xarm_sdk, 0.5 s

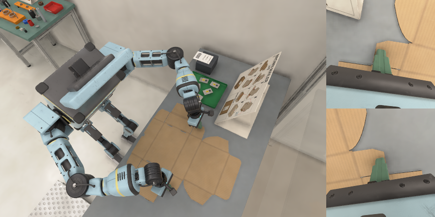R 688 -147 837, 30 6 -95, 11 -99 -2, 0. L 651 226 837, 29 3 -96, 11 -99 0, 0. Base. Camera 814 -255 1864, -34 39 -86, 82 56 -7
right.set_servo_cartesian([687.7, -146.6, 837.4, -178.5, -17.5, 5.9])
right.set_gripper_position(0)
left.set_servo_cartesian([651.0, 225.7, 837.1, -180.0, -17.3, 6.2])
left.set_gripper_position(0)
base.move(0.0, 0.0, 0.0)

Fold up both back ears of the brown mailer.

right.set_servo_cartesian([714.0, -162.2, 842.5, -178.6, -17.7, 9.0])
left.set_servo_cartesian([653.1, 237.6, 843.2, -179.9, -16.8, 8.7])
left.set_gripper_position(3)
base.move(0.5, -0.1, 0.0)
